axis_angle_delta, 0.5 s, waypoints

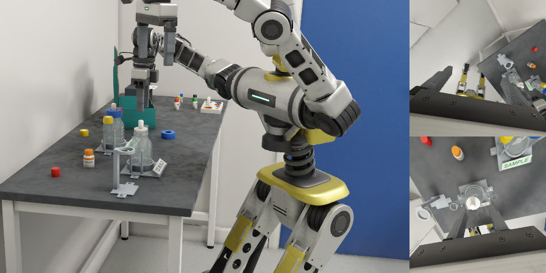R 309 -324 205, 1 0 -100, -67 -74 0, 49. L 468 35 415, 0 0 -100, 0 -100 0, 110. Base. Camera 1062 1106 592, -55 -79 -28, -83 56 5

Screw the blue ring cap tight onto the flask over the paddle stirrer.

right position: -3.7 -3.9 2.3; rotation: -0.04 0.06 -1.00 4.4; gripper: 7.8
left position: 0.0 0.0 0.0
base: 0.0 0.0 0.0
